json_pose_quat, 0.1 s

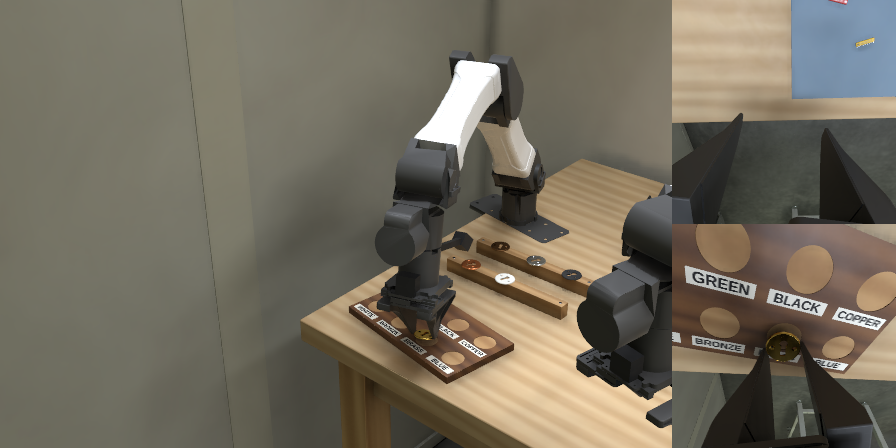R 452 -85 34, 16 9 -98, -49 87 0, 31. L 397 297 113, -2 -1 -100, 4 100 -1, 75. Camera 1181 820 832, -48 -74 -47, -83 56 -4
{"right": {"position": [0.452, -0.085, 0.034], "rotation": [0.091, -0.255, 0.962, 0.024], "gripper": 0.031}, "left": {"position": [0.397, 0.297, 0.113], "rotation": [0.011, -0.022, -1.000, 0.005], "gripper": 0.075}}

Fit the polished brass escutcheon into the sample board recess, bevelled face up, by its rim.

{"right": {"position": [0.451, -0.084, 0.027], "rotation": [0.090, -0.256, 0.962, 0.023], "gripper": 0.027}}
